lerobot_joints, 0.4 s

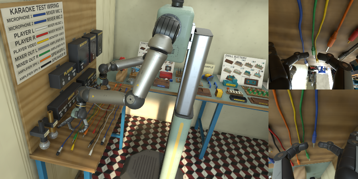R joints 18 9 -35 73 -13 -84 35, 537 -151 30, 14 -24 -96, 98 17 9, 24, tips 0 -22 129, 23 101 131, 0 20 130, -23 102 129. L joints 10 23 -20 79 -25 -88 44, 488 360 30, 0 42 -91, -100 -5 -3, 20, tips 0 19 129, 23 -103 129, 0 -18 131, -23 -103 129. Torso joints 934. Base. Camera 12 1140 821, 17 -86 -48, -97 -24 9
{"right_j1.pos": 17.9, "right_j2.pos": 9.3, "right_j3.pos": -34.6, "right_j4.pos": 73.4, "right_j5.pos": -12.7, "right_j6.pos": -83.8, "right_j7.pos": 34.9, "right_grip.pos": 19, "right_thumb_x.pos": 0.0, "right_thumb_y.pos": -22.0, "right_thumb_z.pos": 128.9, "right_index_x.pos": 23.0, "right_index_y.pos": 100.7, "right_index_z.pos": 130.9, "right_middle_x.pos": 0.0, "right_middle_y.pos": 19.7, "right_middle_z.pos": 130.3, "right_ring_x.pos": -23.0, "right_ring_y.pos": 102.3, "right_ring_z.pos": 129.3, "left_j1.pos": 10.2, "left_j2.pos": 22.7, "left_j3.pos": -20.0, "left_j4.pos": 78.7, "left_j5.pos": -25.1, "left_j6.pos": -87.7, "left_j7.pos": 44.3, "left_grip.pos": 16, "left_thumb_x.pos": 0.0, "left_thumb_y.pos": 19.5, "left_thumb_z.pos": 128.6, "left_index_x.pos": 23.0, "left_index_y.pos": -102.7, "left_index_z.pos": 129.1, "left_middle_x.pos": 0.0, "left_middle_y.pos": -18.2, "left_middle_z.pos": 130.6, "left_ring_x.pos": -23.0, "left_ring_y.pos": -102.9, "left_ring_z.pos": 129.0, "t1.pos": 934.4, "forward.pos": 0.0, "left.pos": 0.0, "turn_left.pos": 0.0}

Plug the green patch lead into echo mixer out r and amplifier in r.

{"right_j1.pos": 17.8, "right_j2.pos": 9.5, "right_j3.pos": -34.5, "right_j4.pos": 73.5, "right_j5.pos": -12.7, "right_j6.pos": -83.6, "right_j7.pos": 34.9, "right_grip.pos": 19, "right_thumb_x.pos": 0.0, "right_thumb_y.pos": -21.5, "right_thumb_z.pos": 128.9, "right_index_x.pos": 23.0, "right_index_y.pos": 103.3, "right_index_z.pos": 128.3, "right_middle_x.pos": 0.0, "right_middle_y.pos": 19.8, "right_middle_z.pos": 130.2, "right_ring_x.pos": -23.0, "right_ring_y.pos": 101.3, "right_ring_z.pos": 129.9, "left_j1.pos": 10.2, "left_j2.pos": 22.7, "left_j3.pos": -20.0, "left_j4.pos": 78.7, "left_j5.pos": -25.1, "left_j6.pos": -87.7, "left_j7.pos": 44.3, "left_grip.pos": 16, "left_thumb_x.pos": 0.0, "left_thumb_y.pos": 19.6, "left_thumb_z.pos": 128.8, "left_index_x.pos": 23.0, "left_index_y.pos": -102.8, "left_index_z.pos": 129.4, "left_middle_x.pos": 0.0, "left_middle_y.pos": -17.8, "left_middle_z.pos": 130.3, "left_ring_x.pos": -23.0, "left_ring_y.pos": -102.3, "left_ring_z.pos": 129.3, "t1.pos": 934.4, "forward.pos": 0.1, "left.pos": 0.0, "turn_left.pos": 0.0}
